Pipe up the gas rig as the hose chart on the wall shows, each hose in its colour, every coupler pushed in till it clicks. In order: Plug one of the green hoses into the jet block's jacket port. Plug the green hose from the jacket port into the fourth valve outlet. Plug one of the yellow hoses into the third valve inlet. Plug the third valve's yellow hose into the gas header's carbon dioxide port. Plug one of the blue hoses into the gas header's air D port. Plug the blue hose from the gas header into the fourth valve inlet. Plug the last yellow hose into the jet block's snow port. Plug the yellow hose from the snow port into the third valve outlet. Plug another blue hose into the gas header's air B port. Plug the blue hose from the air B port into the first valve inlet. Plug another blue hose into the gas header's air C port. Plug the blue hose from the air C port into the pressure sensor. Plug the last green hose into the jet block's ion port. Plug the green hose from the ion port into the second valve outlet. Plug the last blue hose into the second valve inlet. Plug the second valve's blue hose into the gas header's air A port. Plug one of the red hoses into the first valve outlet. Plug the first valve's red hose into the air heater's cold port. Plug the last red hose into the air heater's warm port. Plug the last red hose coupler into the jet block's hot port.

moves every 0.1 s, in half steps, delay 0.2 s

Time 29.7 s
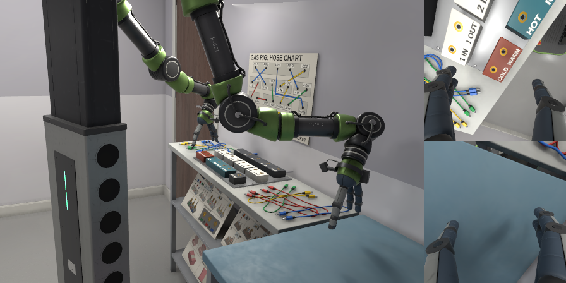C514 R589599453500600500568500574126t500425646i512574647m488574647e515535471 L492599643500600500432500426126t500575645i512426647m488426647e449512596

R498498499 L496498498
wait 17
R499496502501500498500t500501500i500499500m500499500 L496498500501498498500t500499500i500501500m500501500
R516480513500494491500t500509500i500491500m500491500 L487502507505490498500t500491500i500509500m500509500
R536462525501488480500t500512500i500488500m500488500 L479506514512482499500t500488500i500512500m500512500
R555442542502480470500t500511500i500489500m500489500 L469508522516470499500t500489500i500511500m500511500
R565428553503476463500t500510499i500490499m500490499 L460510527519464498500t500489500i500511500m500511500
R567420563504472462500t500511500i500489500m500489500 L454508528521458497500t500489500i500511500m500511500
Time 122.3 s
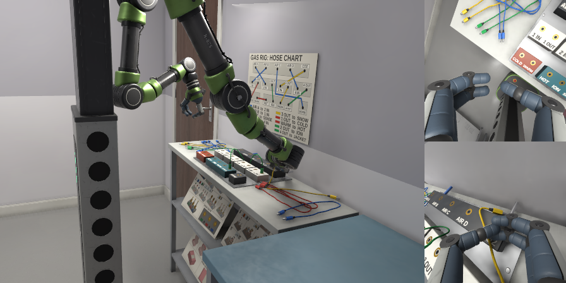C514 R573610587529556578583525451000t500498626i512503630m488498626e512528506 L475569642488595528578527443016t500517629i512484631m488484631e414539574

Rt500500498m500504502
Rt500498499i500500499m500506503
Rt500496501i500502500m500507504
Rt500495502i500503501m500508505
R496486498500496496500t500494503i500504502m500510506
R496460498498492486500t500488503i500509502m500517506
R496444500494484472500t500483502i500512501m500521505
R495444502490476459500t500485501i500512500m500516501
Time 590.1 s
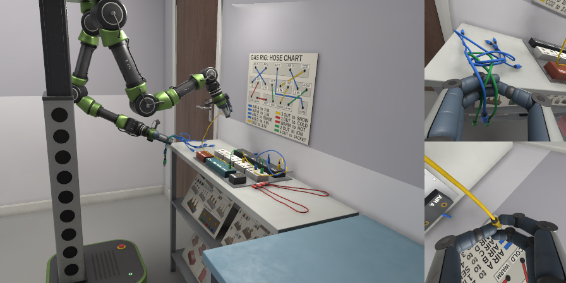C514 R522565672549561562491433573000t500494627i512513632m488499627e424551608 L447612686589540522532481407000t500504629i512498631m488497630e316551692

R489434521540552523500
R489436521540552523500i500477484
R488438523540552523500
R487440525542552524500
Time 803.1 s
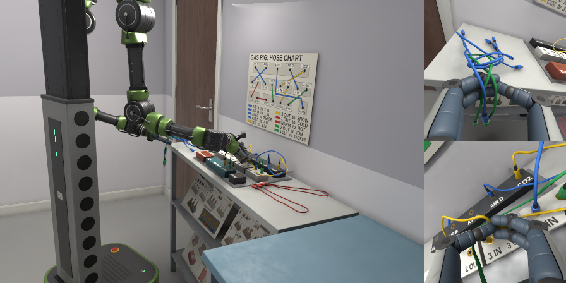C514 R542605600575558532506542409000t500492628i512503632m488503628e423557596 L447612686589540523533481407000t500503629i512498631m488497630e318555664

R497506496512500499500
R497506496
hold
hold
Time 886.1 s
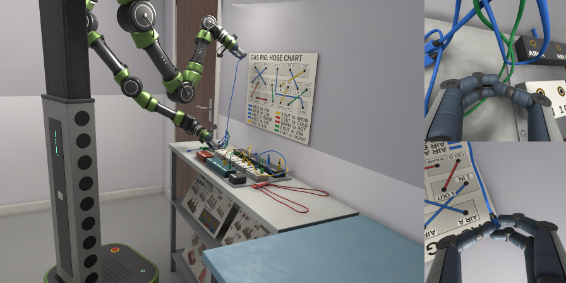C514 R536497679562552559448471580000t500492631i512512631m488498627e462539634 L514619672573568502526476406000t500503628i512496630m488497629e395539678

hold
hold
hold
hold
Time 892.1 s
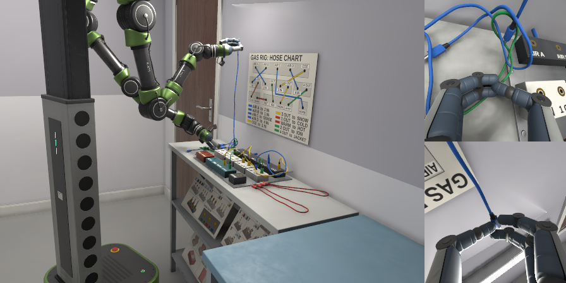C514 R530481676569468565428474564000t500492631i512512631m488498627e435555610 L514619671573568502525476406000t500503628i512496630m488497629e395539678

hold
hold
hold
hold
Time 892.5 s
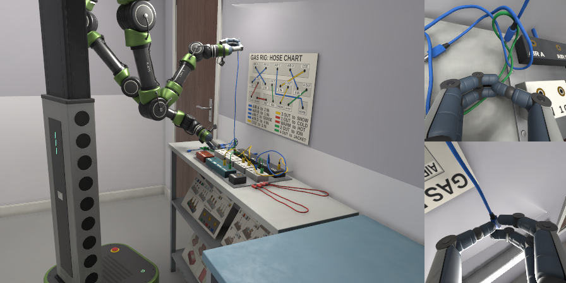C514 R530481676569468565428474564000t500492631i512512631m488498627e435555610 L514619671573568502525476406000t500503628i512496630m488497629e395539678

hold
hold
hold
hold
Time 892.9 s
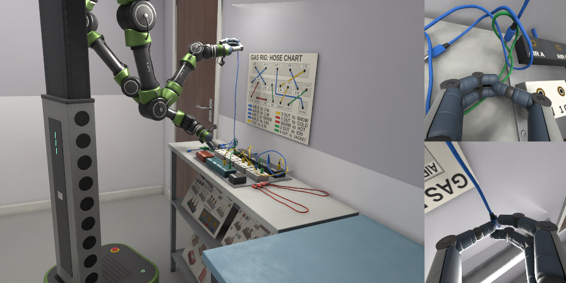C514 R530481676569468565428474564000t500492631i512512631m488498627e435555610 L514619671573568502525476406000t500503628i512496630m488497629e395539678

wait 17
R497482501
R497466501
R496454500
R496452500
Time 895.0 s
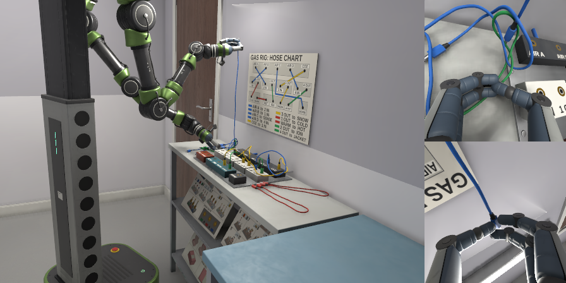C514 R530479676569468565428474564000t500492631i512512631m488498627e436555611 L514619671573568502525476406000t500503628i512496630m488497629e395539678

R496450500
R496450500
R496448500
R496450500
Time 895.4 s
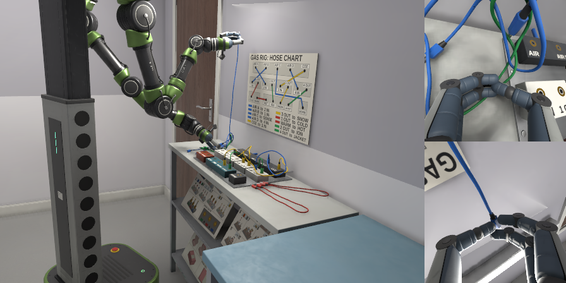C514 R530472677569468565428474564000t500492631i512512631m488498627e439554615 L514619672573568502525476406000t500503628i512496630m488497629e395539678

R496450500
R496450498
R497450501
R497450501
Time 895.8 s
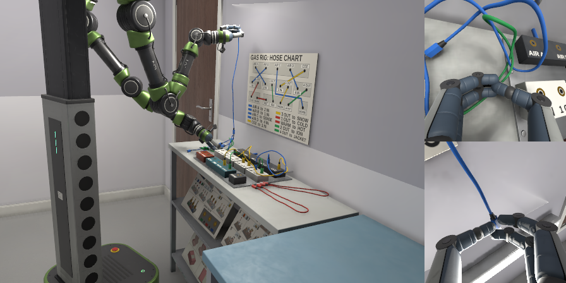C514 R530464677569468565428474564000t500492631i512512631m488498627e445551620 L514619671573568502525476406000t500503628i512496630m488497629e395539678

R497450501
R496454500t500515489i500480487m500495496
R496466498t500511493i500483490m500498498
Rt500508495i500485491m500500499
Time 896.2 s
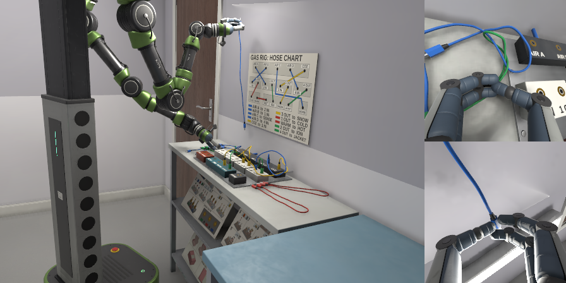C514 R530456677569468565428474564000t500492631i512512631m488498627e451547626 L514619672573568502526476406000t500503628i512496630m488497629e395539678

hold
R496496500
hold
hold
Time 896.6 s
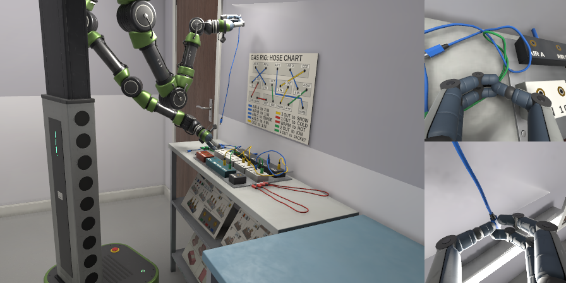C514 R530453676569468565428474564000t500492631i512512631m488499628e454545628 L514619671573568502526476406000t500503628i512496630m488497629e395539678

hold
hold
hold
hold
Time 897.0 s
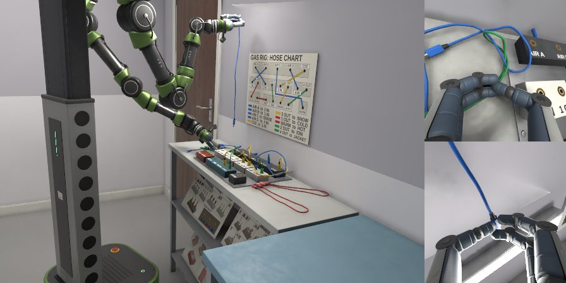C514 R530453677569468565428474564000t500492631i512512631m488499628e454545628 L514619672573568502525476406000t500503628i512496630m488497629e395539678

hold
hold
hold
hold
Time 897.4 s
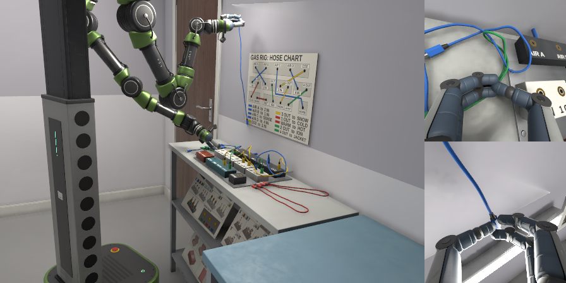C514 R530453677569468565428474564000t500492631i512512631m488499628e454545628 L514619671573568502525476406000t500503628i512496630m488497629e395539678

hold
hold
hold
hold
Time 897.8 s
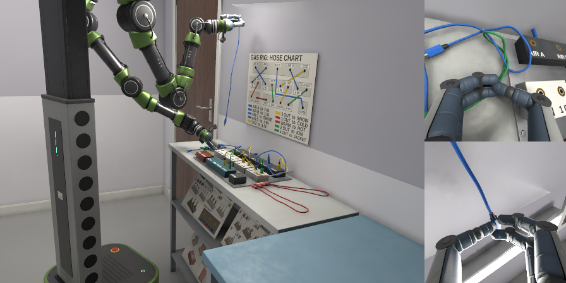C514 R530453677569468565428474564000t500492631i512512631m488499628e454545628 L514619671573568502525476406000t500503628i512496630m488497629e395539678

hold
hold
hold
hold
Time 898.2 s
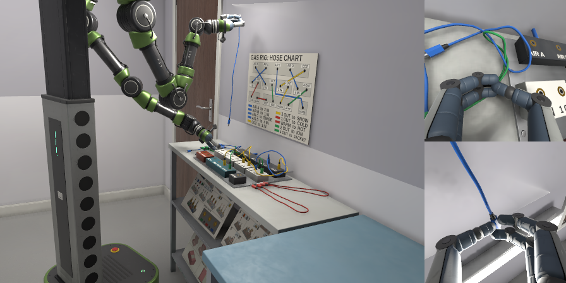C514 R530453677569468565428474564000t500492631i512512631m488499628e454545628 L514619671573568502525476406000t500503628i512496630m488497629e395539678

hold
hold
hold
hold
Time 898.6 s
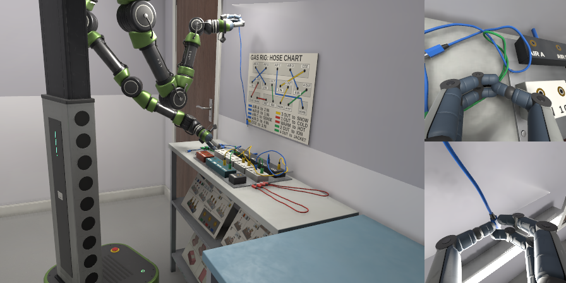C514 R530453677569468565428474564000t500492631i512512631m488499628e454545628 L514619671573568502525476406000t500503628i512496630m488497629e395539678

hold
hold
hold
hold
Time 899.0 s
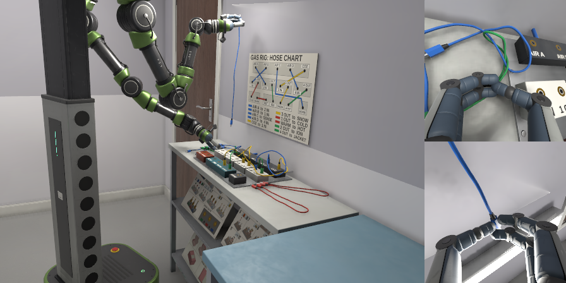C514 R530453677569468565428474564000t500492631i512512631m488499628e454545628 L514619671573568502525476406000t500503628i512496630m488497629e395539678

hold
hold
hold
hold
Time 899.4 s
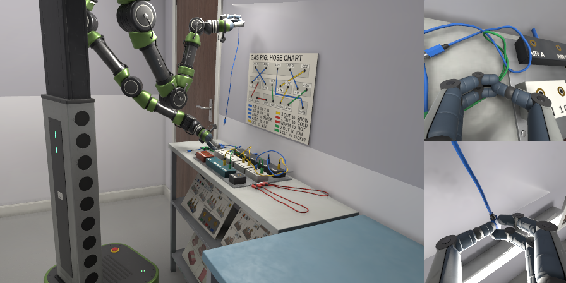C514 R530453677569468565428474564000t500492631i512512631m488499628e454545628 L514619672573568502525476406000t500503628i512496630m488497629e395539678

hold
hold
hold
hold
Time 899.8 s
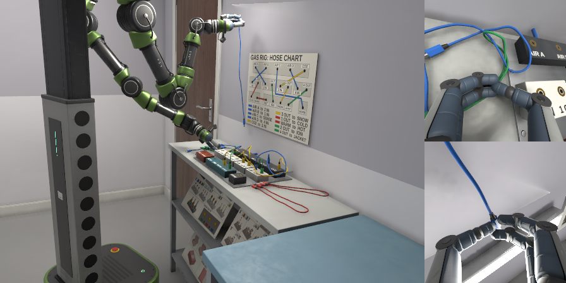C514 R530453677569468565428474564000t500492631i512512631m488499628e454545628 L514619672573568502525476406000t500503628i512496630m488497629e395539678

hold
hold
hold
hold
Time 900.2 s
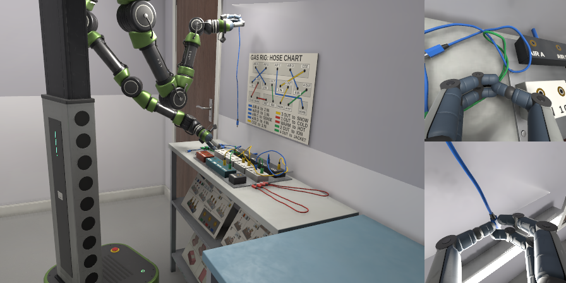C514 R530453677569468565428474564000t500492631i512512631m488499628e454545628 L514619672573568502525476406000t500503628i512496630m488497629e395539678

hold
hold
hold
hold
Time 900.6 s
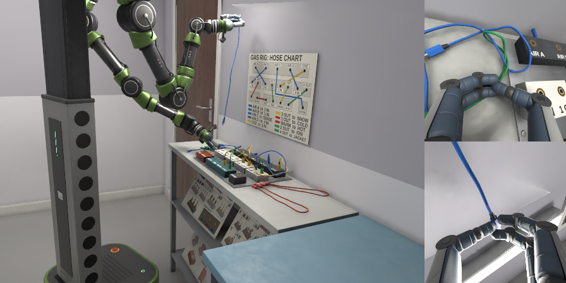C514 R530453677569468565428474564000t500492631i512512631m488499628e454545628 L514619671573568502525476406000t500503628i512496630m488497629e395539678

hold
hold
hold
hold
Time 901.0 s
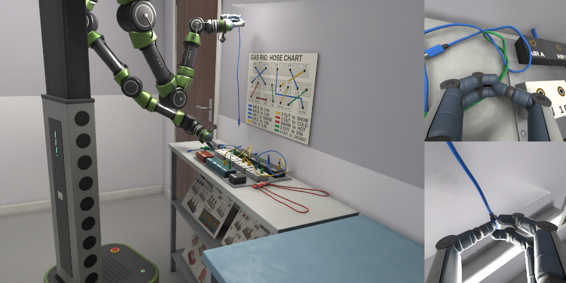C514 R530453677569468565428474564000t500492631i512512631m488499628e454545628 L514619672573568502525476406000t500503628i512496630m488497629e395539678

hold
hold
hold
hold
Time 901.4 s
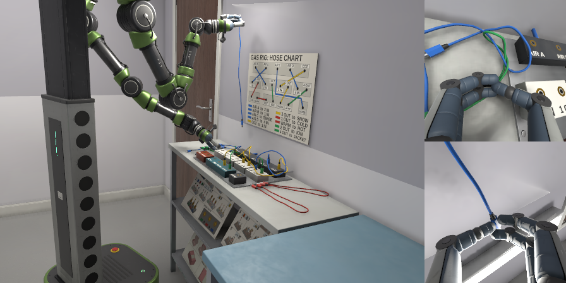C514 R530453677569468565428474564000t500492631i512512631m488499628e454545628 L514619672573568502525476406000t500503628i512496630m488497629e395539678

hold
hold
hold
hold
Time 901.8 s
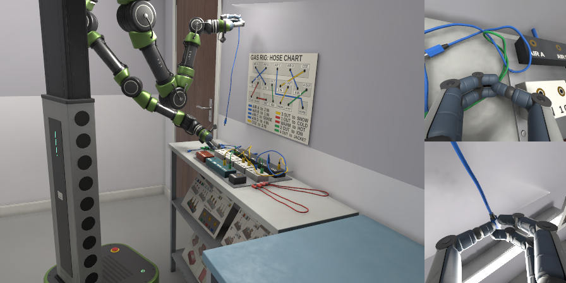C514 R530453677569468565428474564000t500492631i512512631m488499628e454545628 L514619671573568502525476406000t500503628i512496630m488497629e395539678

hold
hold
hold
hold
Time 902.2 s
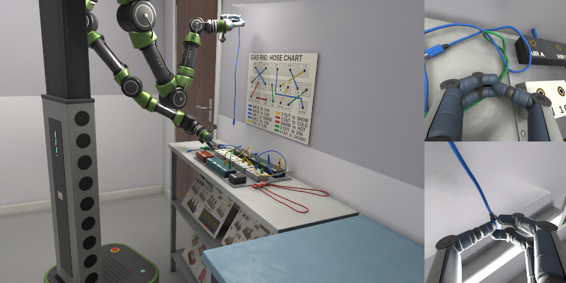C514 R530453677569468565428474564000t500492631i512512631m488499628e454545628 L514619672573568502525476406000t500503628i512496630m488497629e395539678

hold
hold
hold
hold
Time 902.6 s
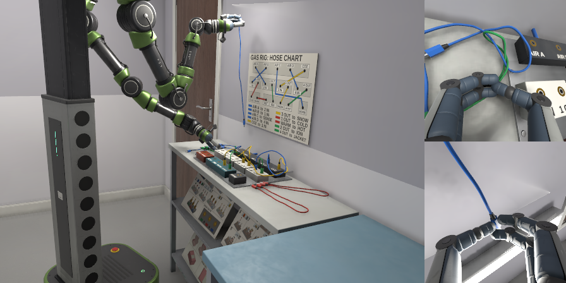C514 R530453677569468565428474564000t500492631i512512631m488499628e454545628 L514619672573568502525476406000t500503628i512496630m488497629e395539678

hold
hold
hold
hold
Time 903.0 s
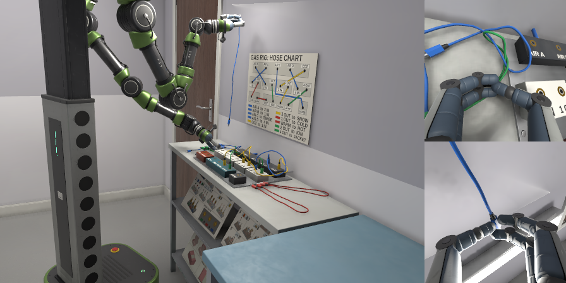C514 R530453677569468565428474564000t500492631i512512631m488499628e454545628 L514619672573568502525476406000t500503628i512496630m488497629e395539678

hold
hold
hold
hold
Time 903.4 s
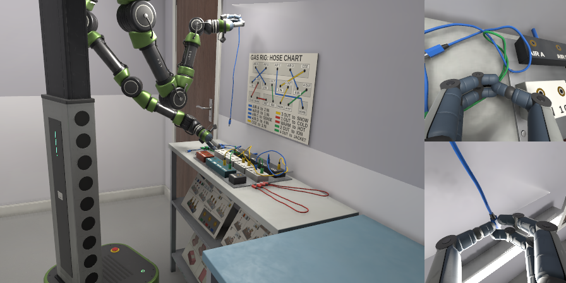C514 R530453677569468565428474564000t500492631i512512631m488499628e454545628 L514619672573568502525476406000t500503628i512496630m488497629e395539678

hold
hold
hold
hold
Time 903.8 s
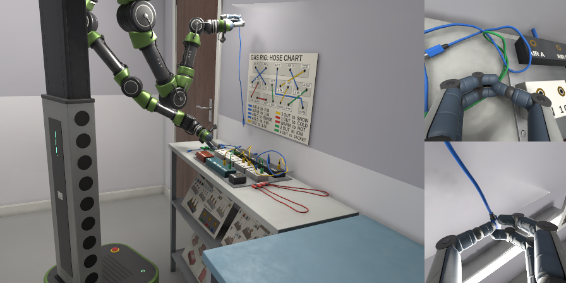C514 R530453677569468565428474564000t500492631i512512631m488499628e454545628 L514619672573568502525476406000t500503628i512496630m488497629e395539678

hold
L496498500
L496492500t500497498i500502499m500502499
L494484499t500505500i500496500m500495500
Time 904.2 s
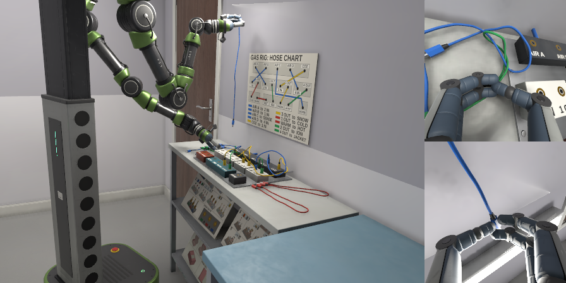C514 R530453677569468565428474564000t500492631i512512631m488499628e454545628 L514619672573568502525476406000t500503628i512496630m488497629e395539678

L490468502t500512501i500490501m500489501
L483448503t500513502i500488501m500488501
L470432507498502499500i500491501
R494498504 L454422510496504498500t500505501
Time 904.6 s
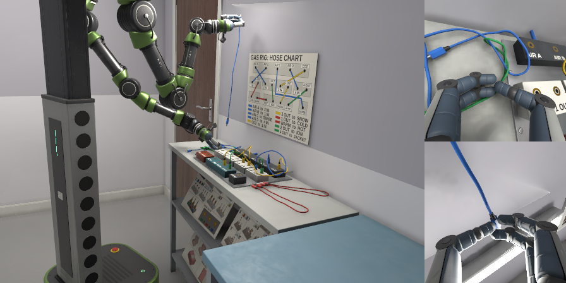C514 R530453677569468565428474564000t500492631i512512631m488499628e454545628 L513616672573568502526476406002t500510628i512491630m488491630e393541678

R482500527 L433418522497502501500
R469504556 L415418531498500504500
R460506578 L398428542499496506500
R455506589 L387440550500492509500
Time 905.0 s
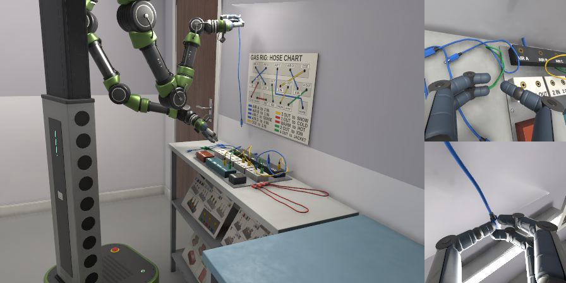C514 R528453680569468565428474564000t500492631i512512631m488499628e452545630 L504602674573569500524475406015t500517630i512484631m488484631e375550677

R455506589 L380454555502488510500
R455506589 L378462559502486510500
R455508587 L376470558503484513500
R455508587 L378472559502482514500
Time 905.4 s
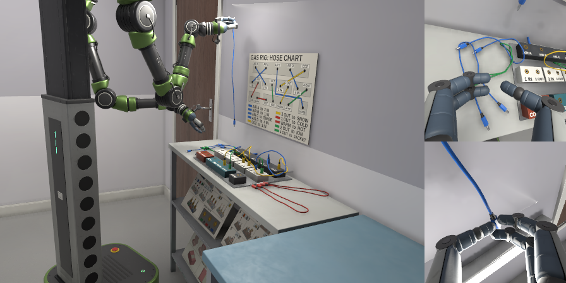C514 R522455693569468565428474564000t500492631i512512631m488499628e449544635 L487594682569572504530476407016t500517630i512484631m488484631e361555676

R455508587 L378472559503480515500
R455506587 L378472559503480515500
R455506587 L378472559503478517500
R457508588 L378474559502478519500
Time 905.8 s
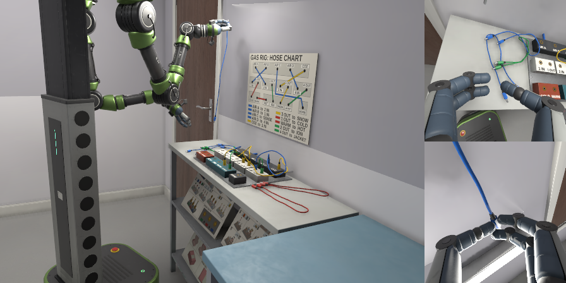C514 R515456709569468565428474564000t500492631i512512631m488499628e443542643 L465589693562577512542481411016t500517630i512484631m488484631e342557672

R457508588 L378474559502476519500
R460508583 L378474559503474520500
R469504556 L381474558503474521500
R483500529 L381472558503472521500
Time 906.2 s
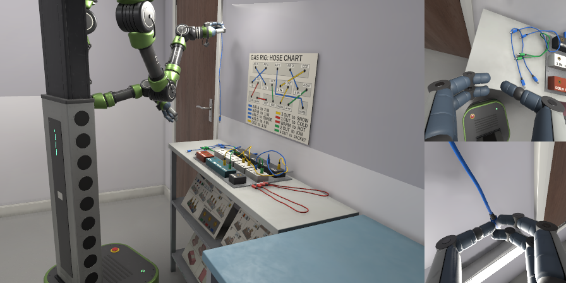C514 R509458722569468564428474564000t500492631i512512631m488499628e440540648 L447585702553582519553485416016t500517630i512484631m488484631e333557669

L381472558500470522500
R498498499 L381474558500470522500
L381474558500468522500
L380474560500466522500
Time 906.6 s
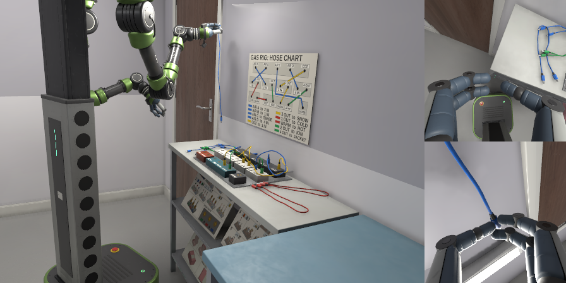C514 R506458728569468565428474564000t500492631i512512631m488499628e438538651 L427581712540588527566492426016t500517630i512484631m488484631e326556662

L380474560499464524500
L381474561497464523500
L381474561496462525500
L381474561495460522500
